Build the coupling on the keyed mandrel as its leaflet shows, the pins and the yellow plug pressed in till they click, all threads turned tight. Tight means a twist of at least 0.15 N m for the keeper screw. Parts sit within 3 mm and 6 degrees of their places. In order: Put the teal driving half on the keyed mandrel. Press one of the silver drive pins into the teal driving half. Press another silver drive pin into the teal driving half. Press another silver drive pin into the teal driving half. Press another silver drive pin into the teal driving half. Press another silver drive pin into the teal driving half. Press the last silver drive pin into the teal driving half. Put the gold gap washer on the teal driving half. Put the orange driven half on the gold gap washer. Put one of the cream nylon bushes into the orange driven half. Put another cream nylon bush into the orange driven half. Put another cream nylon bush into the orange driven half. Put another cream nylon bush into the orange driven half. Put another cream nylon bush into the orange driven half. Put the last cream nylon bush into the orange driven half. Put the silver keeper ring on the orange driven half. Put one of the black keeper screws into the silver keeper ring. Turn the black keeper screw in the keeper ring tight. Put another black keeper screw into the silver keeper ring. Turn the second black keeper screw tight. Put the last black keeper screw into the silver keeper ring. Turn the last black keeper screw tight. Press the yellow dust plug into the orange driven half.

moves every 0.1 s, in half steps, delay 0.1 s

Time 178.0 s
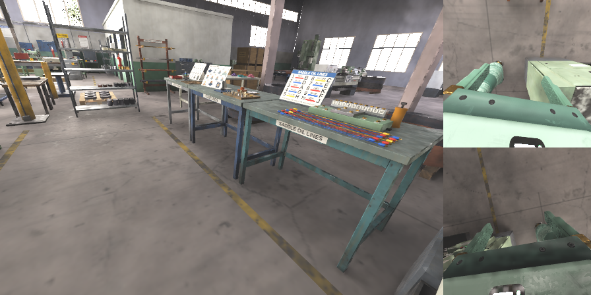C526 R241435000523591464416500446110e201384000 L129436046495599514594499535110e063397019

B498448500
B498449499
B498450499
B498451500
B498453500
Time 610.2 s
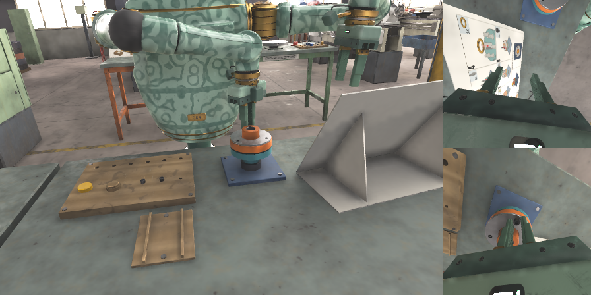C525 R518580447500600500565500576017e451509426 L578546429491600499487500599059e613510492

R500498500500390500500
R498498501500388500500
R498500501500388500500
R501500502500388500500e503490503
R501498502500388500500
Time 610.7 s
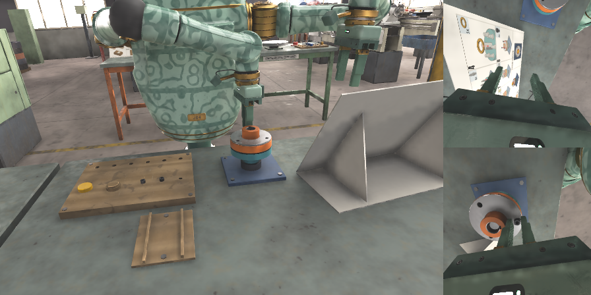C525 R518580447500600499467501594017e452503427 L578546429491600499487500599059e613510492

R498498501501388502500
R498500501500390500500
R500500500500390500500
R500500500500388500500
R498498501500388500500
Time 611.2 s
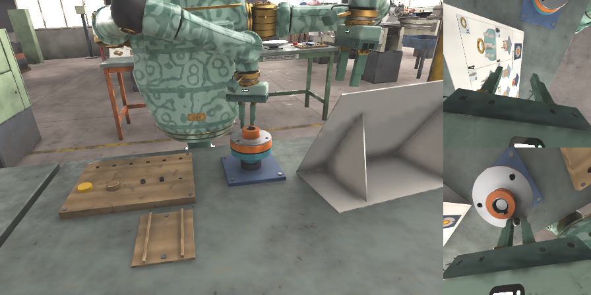C525 R518580447500600499402500520017e453499428 L578546429491600499487500599059e613510492

R499498503500388500500
R500498500501388502500
R500500500501396502500
R500500500500436500500
R498500501500478500500
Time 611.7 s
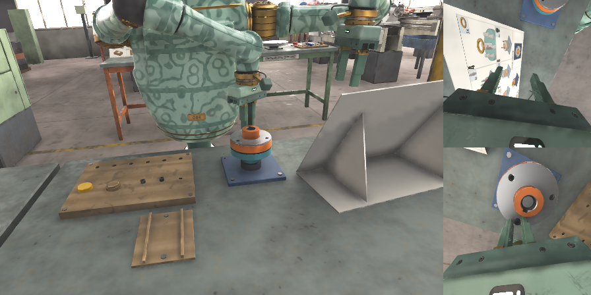C525 R518580447500600500431500427017e455495429 L578546429491600499487500599059e613510492

hold
R500498500500500500483
hold
hold
hold
R500498500500508500500
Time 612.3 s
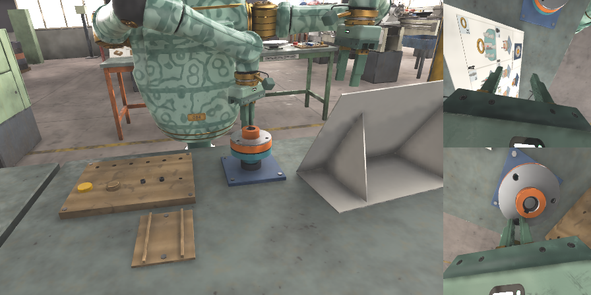C525 R518580447500600500432500426012e455495429 L578546429491600499487500599059e613510492

R500498500500546500500e496510495
R500498500500588500500
R500498500499608498500
R500498500499612498500
R500498500500612500500
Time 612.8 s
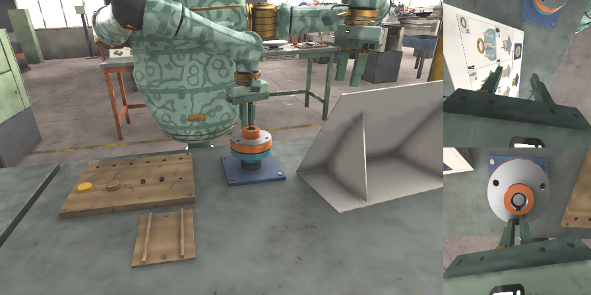C525 R518580447500600500404500472012e454497428 L578546429491600499487500599059e613511492

R500498500500610500500
R500498500500610500500
R500498500500612500500e496518495
R500498500500612500500
R498498501500612500500
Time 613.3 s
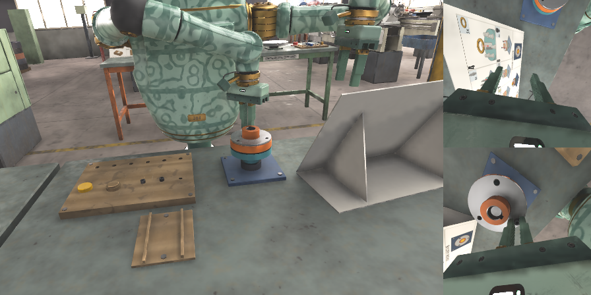C525 R518580447500600500427500569012e453501427 L578546429491600499487500599059e613511492

R498498501500612500500
R500498500500612500500
R501498502500610500500
R501498502500610500500
R500498500500612500500e494526496
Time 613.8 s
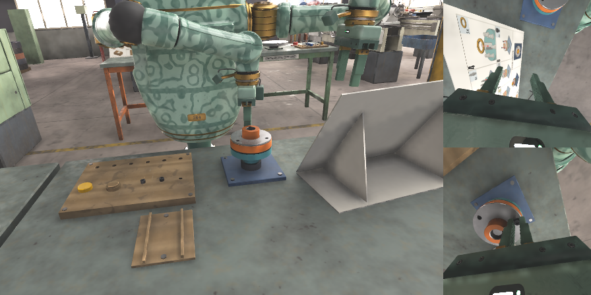C525 R518580447500600500523500597012e452505426 L578546429491600499487500599059e613511492

R500498500500612500500
R500498500500612500500
R500498500500610500500
R500498500500610500500
R500498500500612500500
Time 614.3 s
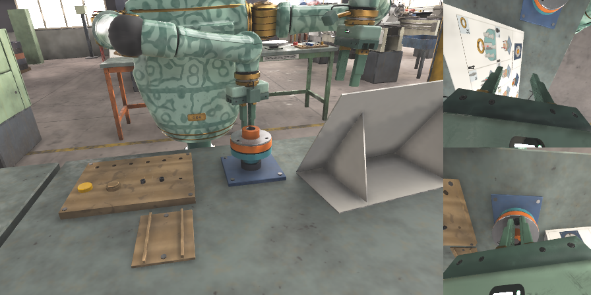C525 R518580447500600500598500520012e450513425 L578546429491600499487500599059e613510492

R500498500500612500500
R500498500500610500500
R501498502500612500500e496534501
R501498502500604500510
R500496500500566500505
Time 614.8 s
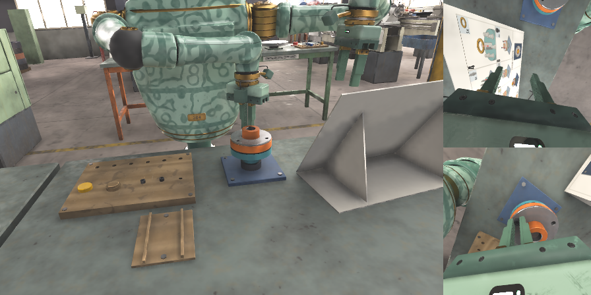C525 R518580447500600500573500432012e450519425 L578546429491600499487500599059e613511492

hold
R499500503
R499500503500492500500
R499500503500452500500
R498500501500412500500
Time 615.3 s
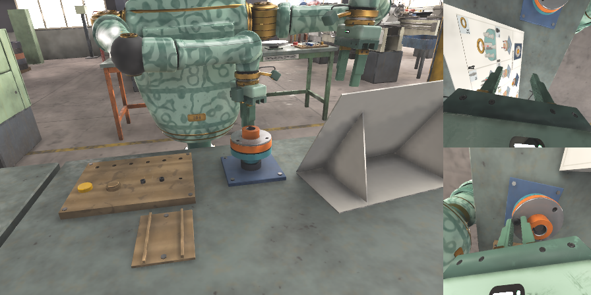C525 R518580447500600500552500415017e449521426 L578546429491600499487500599059e613511492

R500500500500392500500
R500500500500388500500
R499498503500388500500
R499498503500388500500
R498498501500390500500
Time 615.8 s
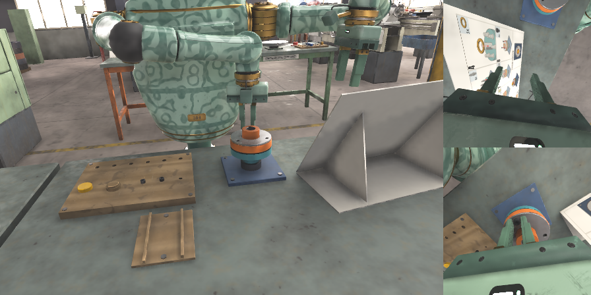C525 R518580447500600499600500493017e450514425 L578546429491600499487500599059e613511492

R500498500500390500500e503482501
R500500500500388500500
R500500500500388500500
R498500501500388500500
R498500501500388500500
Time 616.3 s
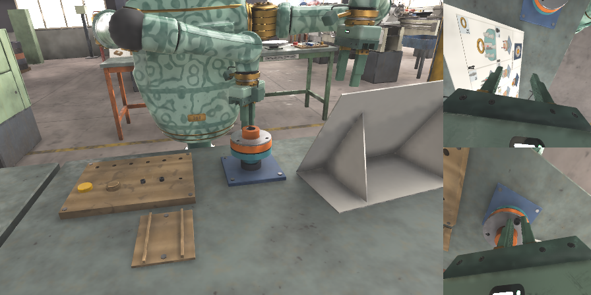C525 R518580447500600499557500582017e451507426 L578546429491600499487500599059e613511492

R501498502500390500500
R501498502501390502500
R498498501501388502500
R498500501502388499500
R500500500502388499500
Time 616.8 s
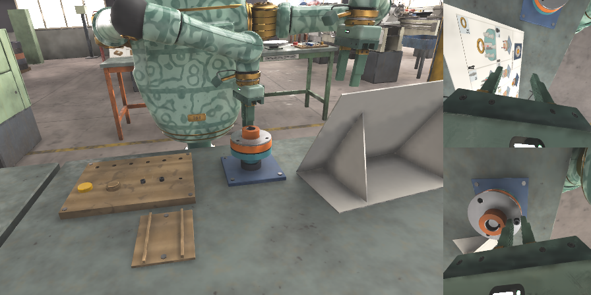C525 R518580447499600500458500591017e453502427 L578546429491600499487500599059e613511492

R500498500500390500500
R500498500500390500500e501492502
R498500501500388500500
R498500501500388500500
R499500503500388500500
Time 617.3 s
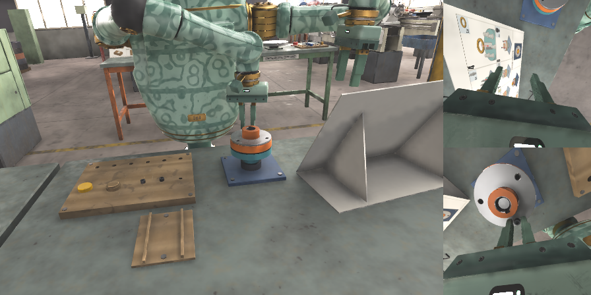C525 R518580447500600500400500509017e454498428 L578546429491600499487500599059e613511492

R501498502500388500500
R500498500500396500500
R499500498500436500500
R498500501
R499498503500496500500
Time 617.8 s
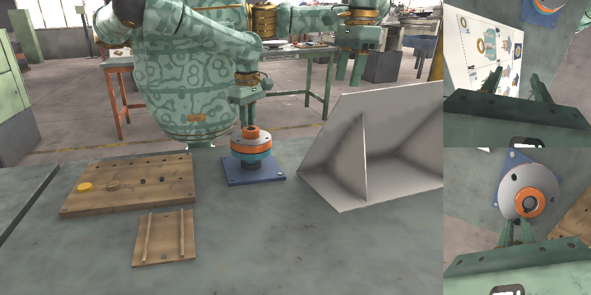C525 R518580447500600500431500427017e454496429 L578546429491600499487500599059e613511492

R500498500500500500483
R500500500
hold
hold
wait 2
R500500500500546500500
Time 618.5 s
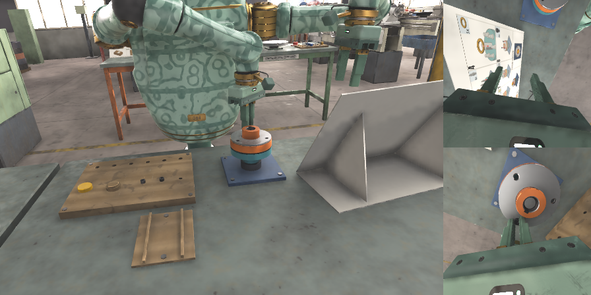C525 R518580447500600500432500426011e454496429 L578546429491600499487500599059e613511492

R500500500500592500500
R500500500500610500500
R500500500500612500500e496514495
R500500500500612500500
R500500500500612500500
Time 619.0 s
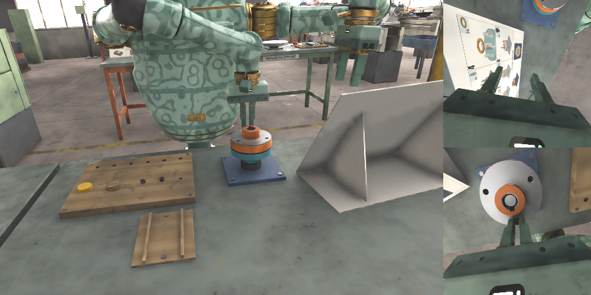C525 R518580447500600500400500503011e454498428 L578546429491600499487500599059e613511492

R500500500500612500500
R498500501500610500500
R498500501500610500500e493518494
R498500501500612500500
R498500501500612500500
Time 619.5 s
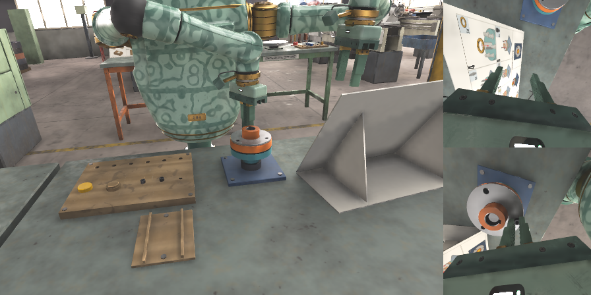C525 R518580447500600500452500588011e453501427 L578546429491600499487500599059e613511492

R498500501500612500500
R498500501500612500500
R498500501500610500500
R498500501500610500500e494526496
R498500501500612500500
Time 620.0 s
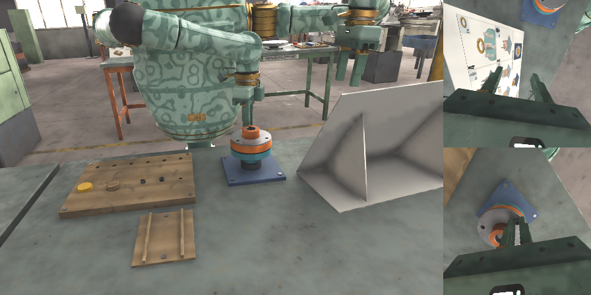C525 R518580447500600500551500586011e452506426 L578546429491600499487500599059e613510492

R501500502500612500500
R501498502500612500500
R501498502500612500500
R501498502502612499500
R501498502501610497500
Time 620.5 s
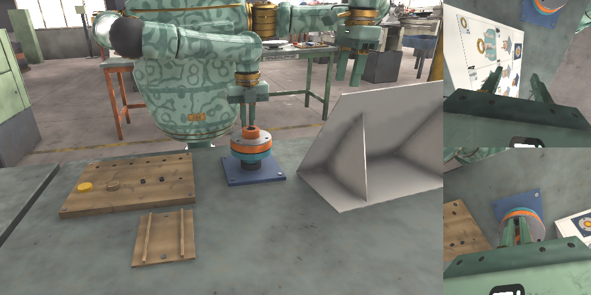C525 R518580447499600499600501498011e451512425 L578546429491600499487500599059e613510492

R501498502500610500500e496532500
R501498502500612500500
R501498502500604500510
R501498502502566499506
hold
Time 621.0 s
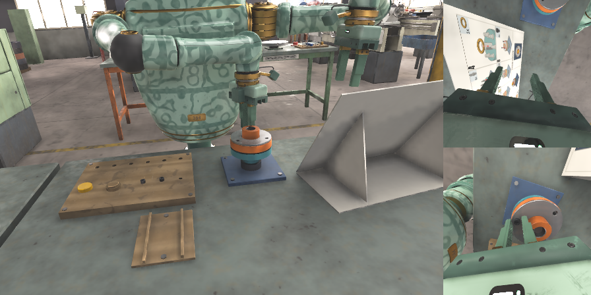C525 R518580447500600499555500416021e450520425 L578546429491600499487500599059e613511492

hold
R498500501500492500500
R498500501500454500500
R500500500500412500500
R500500500499392498500
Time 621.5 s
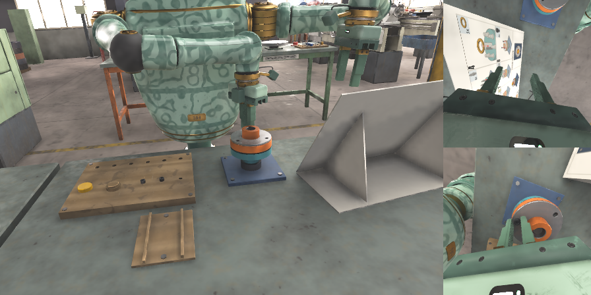C525 R518580447500600500569500428017e449520425 L578546429491600499487500599059e613511492

R500498500499388498500
R498498501500388500500
R499498503500388500500
R499500503500388500500
R500500500500390500500e505482502
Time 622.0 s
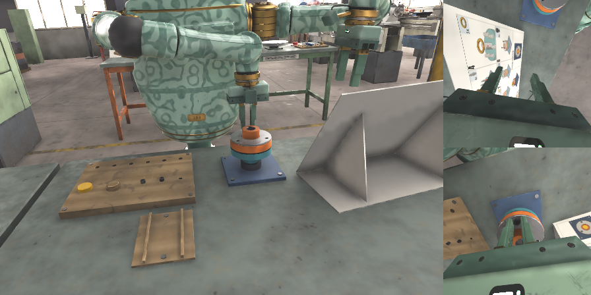C525 R518580447500600500594500534017e451510425 L578546429491600499487500599059e613511492

R500500500500390500500
R500498500500388500500
R498498501500388500500
R498500501500388500500
R498500501500388500500
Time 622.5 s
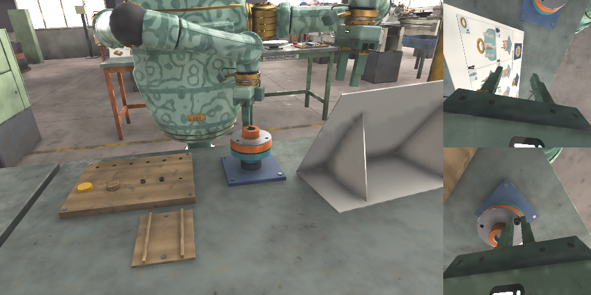C525 R518580447500600500518500598017e452504426 L578546429491600499487500599059e613511492

R500500500500390500500
R500498500500390500500
R498498501500388500500
R499498503502388499500
R501500502502388499500e501492502
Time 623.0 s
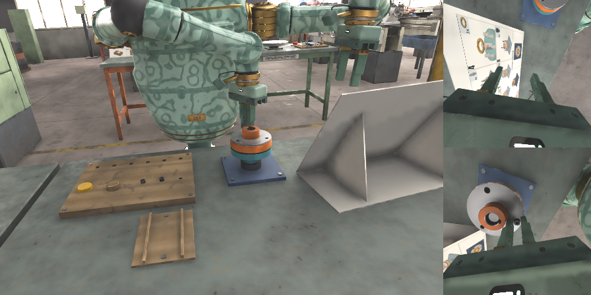C525 R518580447500600500424500565017e453500428 L578546429491600499487500599059e613511492

R500500500500390500500
R500500500500390500500
R499498503500388500500
R498498501500396500500
R498500501500434500500
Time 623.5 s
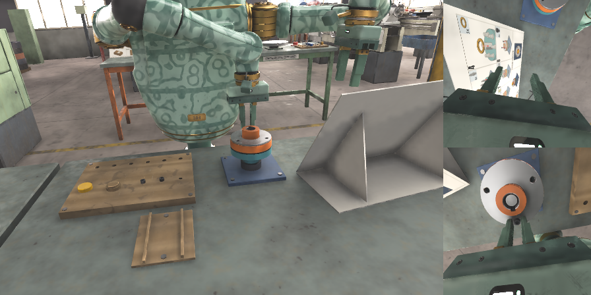C525 R518580447500600500402500479017e454497428 L578546429491600499487500599059e613511492

R500500500
hold
R500498500500500500483
hold
hold
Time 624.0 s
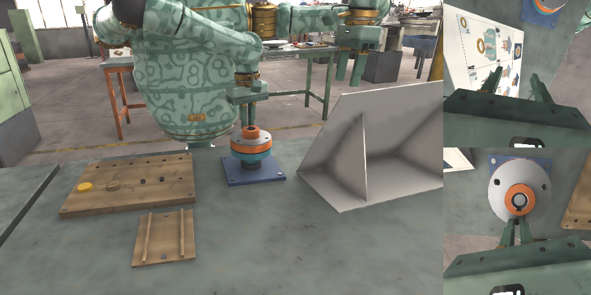C525 R518580447500600500408500460012e454496429 L578546429491600499487500599059e613511492

hold
R498500501500508500500
R498500501500548500500
R500500500500588500500
R500498500500606500500e496514495
R498498501500610500500
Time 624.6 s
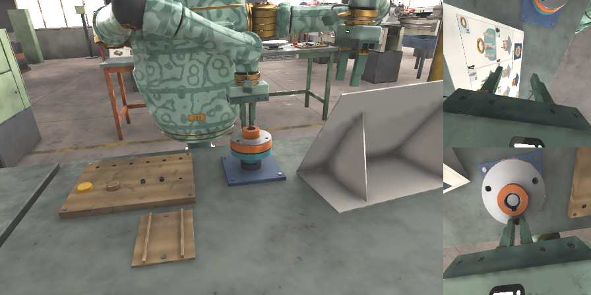C525 R518580447500600500400500493012e454497428 L578546429491600499487500599059e613511492

R498498501500612500500
R498498501500612500500
R500498500500612500500
R500498500500612500500
R500498500500610500500e493522494
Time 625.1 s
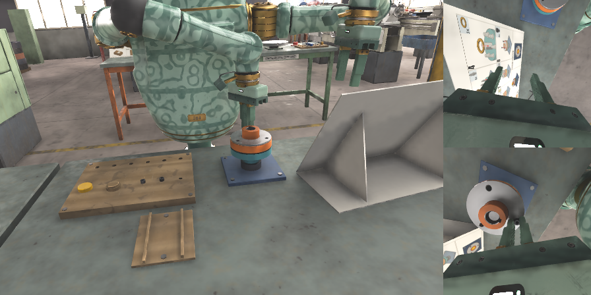C525 R518580447500600500443500582012e453501427 L578546429491600499487500599059e613511492

R500498500500612500500
R498498501500612500500
R498500501500612500500
R500500500500610500500
R501500502500610500500
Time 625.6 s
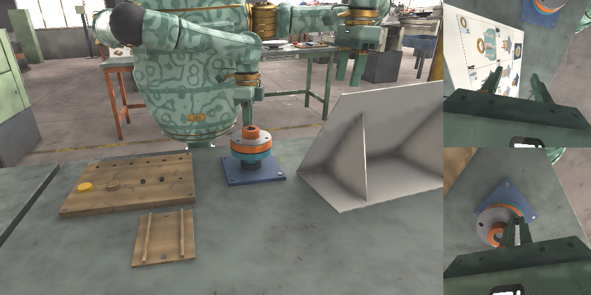C525 R518580447500600500552500586011e452507426 L578546429491600499487500599059e613511492

R501500502500612500500
R501498502500612500500
R501498502500612500500
R501498502500610500500e493532499
R500498500499610498500
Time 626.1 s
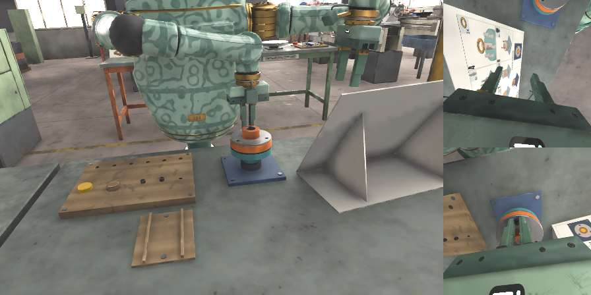C525 R518580447499600499600501498011e451514425 L578546429491600499487500599059e613511492

R500498500501612497500
R500498500502612499500
R501498502500604500510
R501498502500566500506
hold
